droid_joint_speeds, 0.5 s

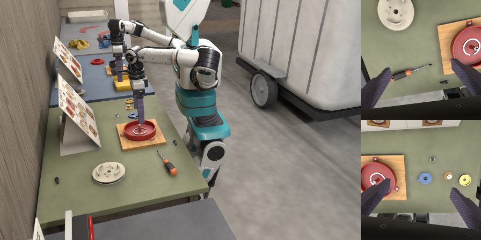R joints 111 25 -83 93 -70 105 -106, 430 -91 1136, 0 0 -100, -6 -100 0, 128. L joints -17 126 32 115 126 -85 42, 366 310 1107, 0 0 -100, 6 -100 0, 128. Torso joints 380. Base. Camera 420 1500 1745, -17 -85 -50, -98 20 0

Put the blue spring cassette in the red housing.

[-0.12, 0.18, -0.27, 0.41, -0.14, -0.36, 0.99, 0.42, 0.85, -0.84, -0.75, 0.31, -0.54, -0.46, 0.50, 0.09, 0.003, 0.001, 0.000, 0.001]
